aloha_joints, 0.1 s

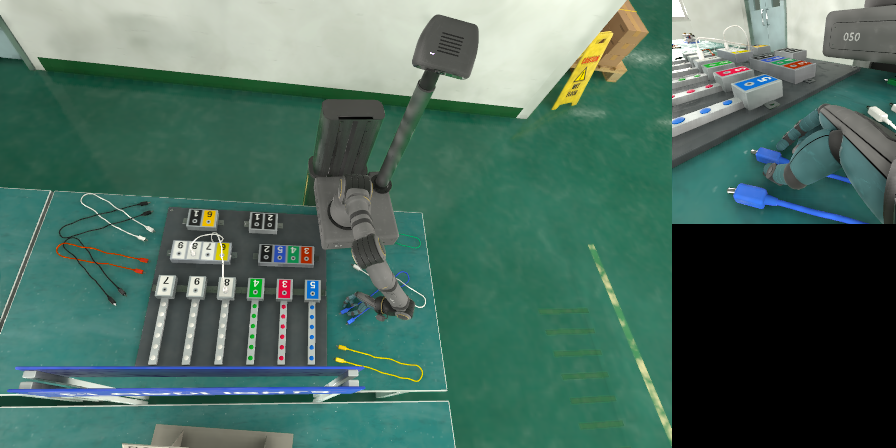R joints 8 70 35 93 -65 94 -122, 393 -25 1, 26 -68 -68, -93 -36 0, 11, tips 12 23 104, 13 56 105, 5 37 62. Torso joints 585. Base. Camera 725 -328 1366, -44 20 -88, 14 98 15
[0.132, 1.225, 0.604, 1.629, -1.129, 1.648, -2.126, 0.14, 0.012, 0.023, 0.104, 0.013, 0.056, 0.105, 0.005, 0.037, 0.062, 0.585, 0.000, 0.000, 0.000]

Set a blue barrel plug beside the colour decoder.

[0.129, 1.234, 0.600, 1.620, -1.134, 1.642, -2.128, 0.14, 0.012, 0.023, 0.104, 0.012, 0.057, 0.105, 0.005, 0.037, 0.062, 0.585, 0.000, 0.000, 0.000]
